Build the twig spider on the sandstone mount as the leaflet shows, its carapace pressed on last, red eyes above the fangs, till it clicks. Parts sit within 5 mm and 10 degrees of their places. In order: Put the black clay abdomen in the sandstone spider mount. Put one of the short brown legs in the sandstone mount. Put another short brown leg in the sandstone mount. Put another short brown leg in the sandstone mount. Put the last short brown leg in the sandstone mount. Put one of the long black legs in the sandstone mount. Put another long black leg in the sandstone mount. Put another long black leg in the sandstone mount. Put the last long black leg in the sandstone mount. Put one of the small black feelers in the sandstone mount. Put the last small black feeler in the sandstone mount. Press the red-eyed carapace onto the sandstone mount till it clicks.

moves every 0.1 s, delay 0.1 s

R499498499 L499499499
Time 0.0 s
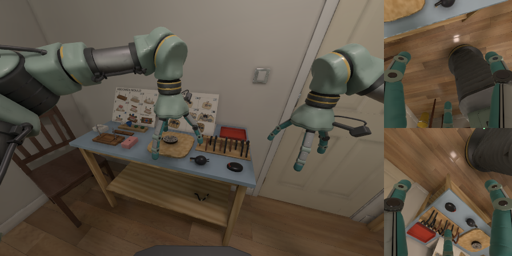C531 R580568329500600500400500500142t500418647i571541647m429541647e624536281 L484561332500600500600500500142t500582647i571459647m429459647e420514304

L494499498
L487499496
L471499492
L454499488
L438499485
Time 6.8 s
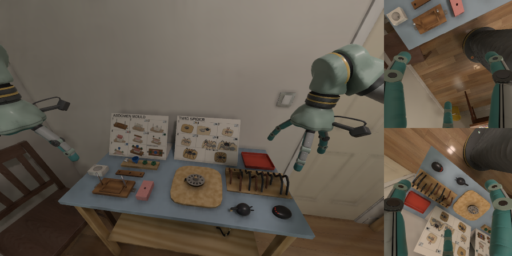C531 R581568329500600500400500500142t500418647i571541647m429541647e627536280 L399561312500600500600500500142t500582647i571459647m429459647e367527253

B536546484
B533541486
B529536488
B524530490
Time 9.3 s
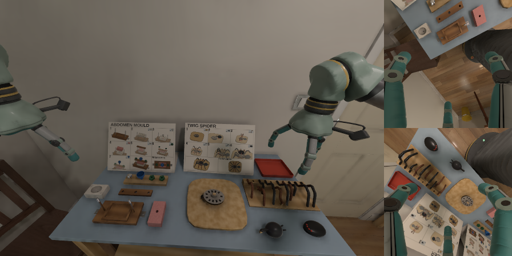C531 R581573328500600500403500475121t500431647i559534647m441534647e626538280 L399561312500600500600500500142t500582647i571459647m429459647e364527256

R502534488500446500500t500506500i490494500m510494500
R502534489500445500500t500507500i490494500m510494500
R502535488500445501500t500508500i490494500m510494500
R502534489500445501500t500508500i490494500m510494500
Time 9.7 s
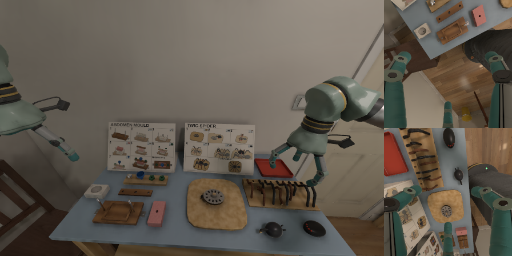C531 R582585325500600500437500422098t500439647i547527647m453527647e630544277 L399561312500600500600500500142t500582647i571459647m429459647e364527256

R502534488500445500500t500508500i496498500m504498500
R502534489500445500500t500508500i496498500m504498500
R502534489500445500500t500509500i497498500m503498500
R502534489500445501500t500501500i499499500m501499500
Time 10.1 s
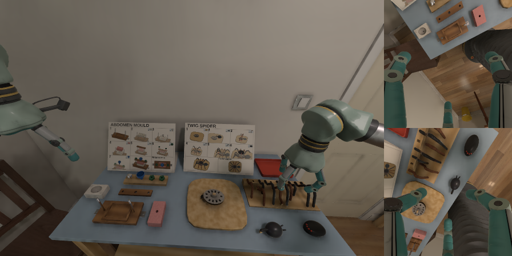C531 R582598321500600500500500400079t500449647i540523647m460523647e633548273 L399561312500600500600500500142t500582647i571459647m429459647e364527256

R502534488500445500500t500508499i487493497m513493497
R502534488500445500500t500503500i498499500m502499500
R502534488500444500500t500505500
R503534489500445501500
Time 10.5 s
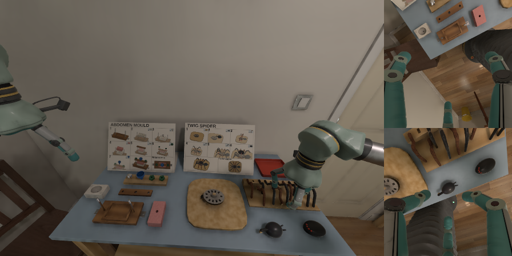C531 R583610318501600499562499422062t500456646i532519646m468519646e635553270 L399561312500600500600500500142t500582647i571459647m429459647e364527256

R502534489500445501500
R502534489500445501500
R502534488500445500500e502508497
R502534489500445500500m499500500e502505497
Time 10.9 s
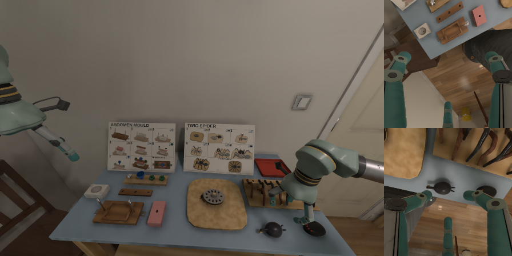C531 R584623314500600499597500478067t500458647i536521647m464521647e636557268 L399561312500600500600500500142t500582647i571459647m429459647e364527256

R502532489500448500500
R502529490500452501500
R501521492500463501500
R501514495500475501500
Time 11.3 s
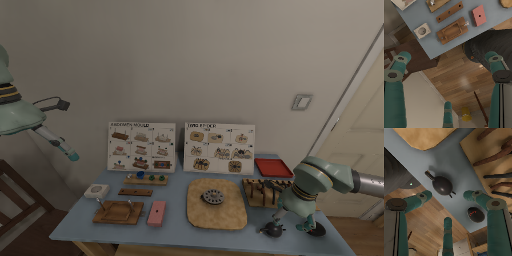C531 R584634311501600499592500540067t500458647i536521647m464521647e637559267 L399561312500600500600500500142t500582647i571459647m429459647e364527257

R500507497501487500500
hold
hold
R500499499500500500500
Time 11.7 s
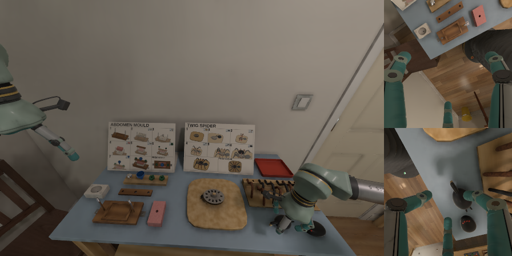C531 R584638309500600500580500560067t500458647i536521647m464521647e637560266 L399560312500600500600500500142t500582647i571459647m429459647e364527256

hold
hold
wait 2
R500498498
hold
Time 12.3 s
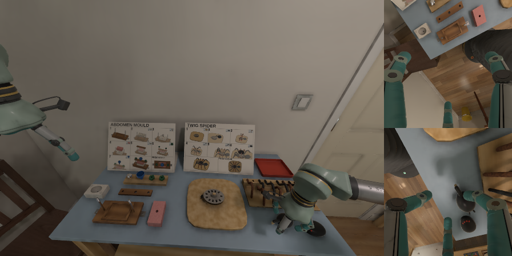C531 R584638309500600500580500560067t500458647i536521647m464521647e637560267 L399561312500600500600500500142t500582647i571459647m429459647e364527257

hold
hold
R510498507
R520498516500501500500
R528499523
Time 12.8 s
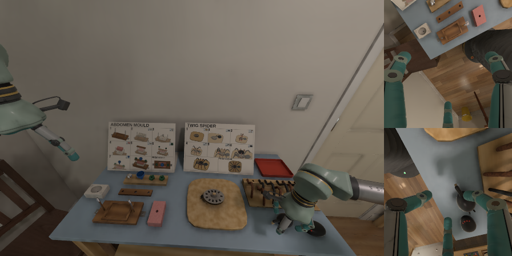C531 R585638310500600500580500560067t500458647i536521647m464521647e637560266 L399561312500600500600500500142t500582647i571459647m429459647e364527257

R528499522
R520499515
R510499507
Ri501500500
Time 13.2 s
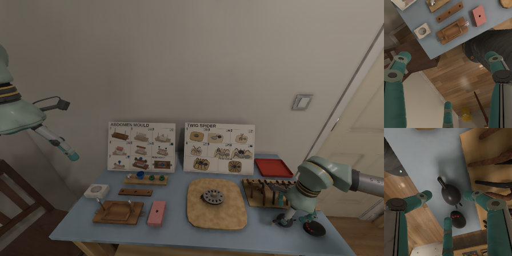C531 R594638317500600499580500559067t500458647i536521647m464521647e637560265 L399561312500600500600500500142t500582647i571459647m429459647e364527256

hold
hold
R500502499
R501506499500499500500
R502512498500498500500
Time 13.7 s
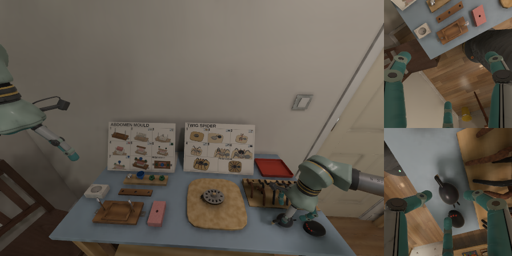C531 R595638318500600500580500560068t500458647i536521647m464521647e637560265 L399561312500600500600500500142t500582647i571459647m429459647e364527257

R502515498501497500500
R502517498501497500500
R501517498
R501517499
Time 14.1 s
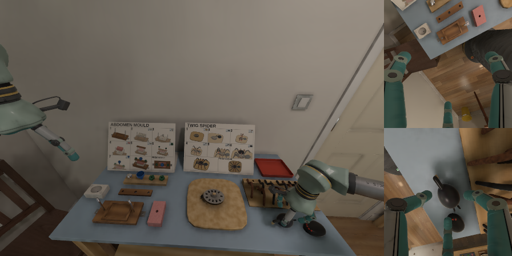C531 R595644318500600500579500562068t500458647i536521647m464521647e637562265 L399561312500600500600500500142t500582647i571459647m429459647e364527256

R500516499
R500513499
R500509499
R500504499
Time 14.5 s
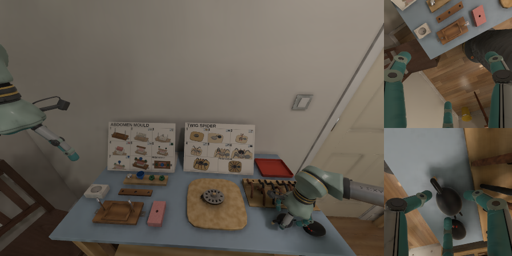C531 R596650318500600500578500562068t500458647i536521647m464521647e637564267 L399561312500600500600500500142t500582647i571459647m429459647e364527256

R500501499
hold
hold
Rt500505500i495498500m505498500
hold
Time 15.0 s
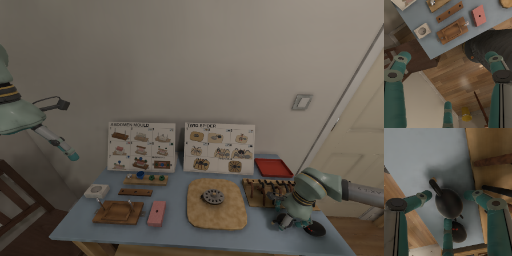C531 R596651318500600500578500562068t500458647i536521647m464521647e637564267 L399561312500600500600500500142t500582647i571459647m429459647e364527256

Rt500505500i495497500m505497500
Rt500505500i495497500m505497500
Rt500505500i495497500m505497500
Rt500505500i495497500m505497500
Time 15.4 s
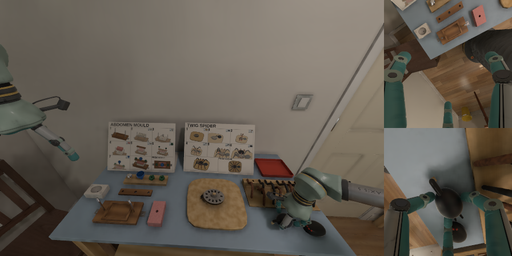C531 R596651318500600500578500562054t500465647i530518647m470518647e637564267 L399561312500600500600500500142t500582647i571459647m429459647e364527256

Rt500502499i498499499m502499499
Rt500505499i494496498m506496498
Rt500506498i491495497m509495497
hold
R500497499
R500495499
R500490499
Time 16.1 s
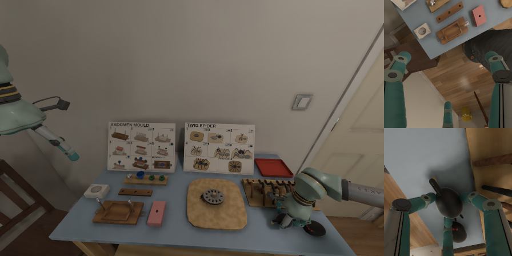C531 R596651318500600500578500562051t500466646i529517647m471517647e637564267 L399561312500600500600500500142t500582647i571459647m429459647e364527256

R500485499
R500476499
R500465499
R500461499
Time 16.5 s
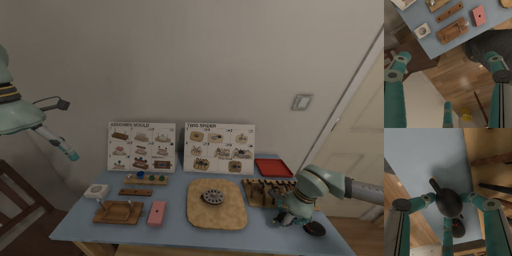C531 R596647318500600501578500562051t500466646i529517647m471517647e637563266 L399561312500600500600500500142t500582647i571459647m429459647e364527256

R499464499
R499475499
R500486499
hold
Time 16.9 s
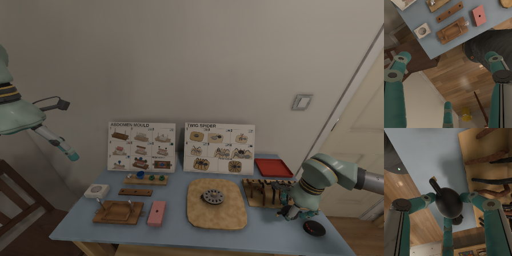C531 R595635318500600501578500562051t500466646i529517647m471517647e638559263 L399560312500600500600500500142t500582647i571459647m429459647e364527257

hold
R500499499
hold
R496499501e497496507
R490499503500501500500
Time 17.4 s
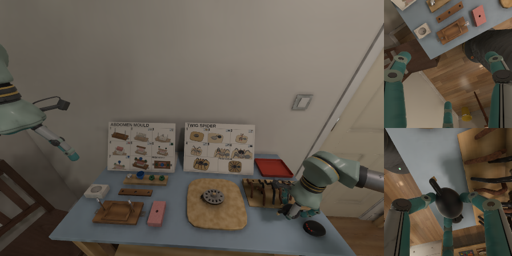C531 R596634318500600500578500562051t500466646i529517647m471517647e638559263 L399561312500600500600500500142t500582647i571459647m429459647e364527256

R479498509500502500500
R464498516500504500500
R451498523500506500500
R440498527500508500500
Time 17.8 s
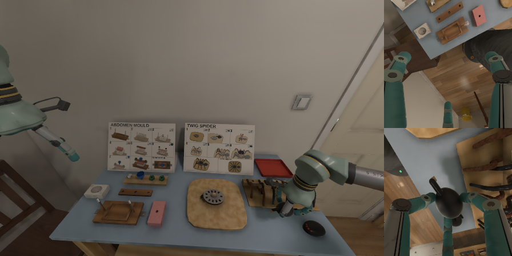C531 R589634321500600500580500561051t500466646i529517647m471517647e635558270 L399561312500600500600500500142t500582647i571459647m429459647e364527257

R435498530500508500500
R433498530500509500500
R437501529500508500500
R443506525500507500500
